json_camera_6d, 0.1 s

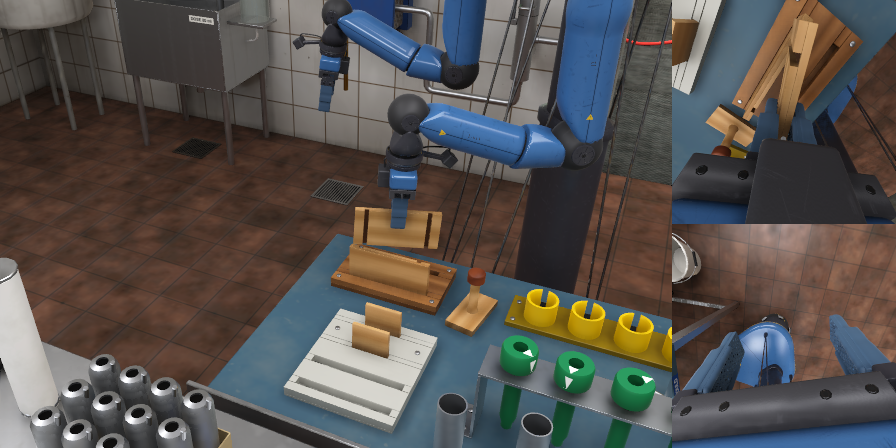R -25 -327 1776, -12 81 58, 9 -57 82, 94. L 122 -10 1352, -3 83 55, 5 -55 83, 16. Base. Camera 891, -1 -84 -54
{"right": {"position": [-0.025, -0.327, 1.776], "rotation": [-0.988, -0.154, 0.004, 0.092, -0.568, 0.818], "gripper": 0.094}, "left": {"position": [0.122, -0.010, 1.352], "rotation": [-0.998, -0.056, 0.023, 0.050, -0.550, 0.833], "gripper": 0.016}, "base": [0.000, 0.000, 0.000]}

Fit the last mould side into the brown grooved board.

{"right": {"position": [-0.025, -0.327, 1.776], "rotation": [-0.988, -0.154, 0.004, 0.092, -0.567, 0.818], "gripper": 0.094}, "left": {"position": [0.133, -0.011, 1.386], "rotation": [-0.956, -0.195, 0.219, 0.290, -0.528, 0.798], "gripper": 0.000}, "base": [0.000, 0.000, 0.000]}
